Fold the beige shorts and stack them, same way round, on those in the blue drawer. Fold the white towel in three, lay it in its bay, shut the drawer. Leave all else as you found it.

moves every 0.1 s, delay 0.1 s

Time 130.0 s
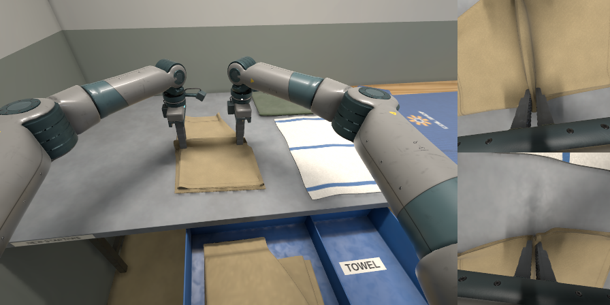C542 R511625406500600500510500401009e573559347 L459625401500600500510500400010e412556330 E493541

R500471499 L500472498
R501470498 L500469498
R501468498 L500468499e507481501
R500466499 L500465499
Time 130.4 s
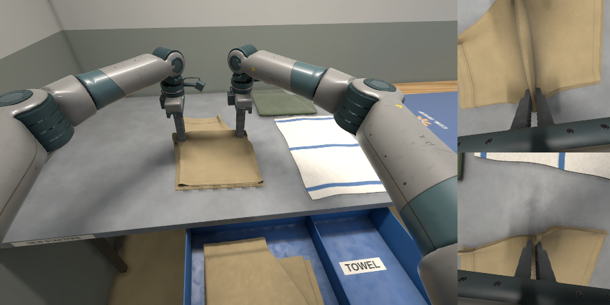C542 R511616406500600500510500401008e573554347 L459616401500600500510500400010e412552330 E493541

R500465499 L500465499
R500463499 L499464499
R500464498500500499500 L499464498
R500463498 L500463498
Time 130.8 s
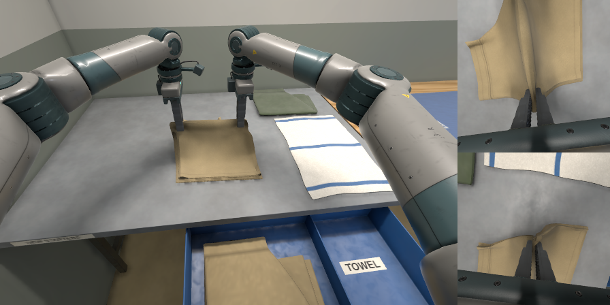C542 R511604406499600500510500401008e572548347 L459604401500600500510500400010e413545330 E493541

R500464498 L500463498
R500463499 L500463499
R501464499 L499464498
R501464499 L500465498
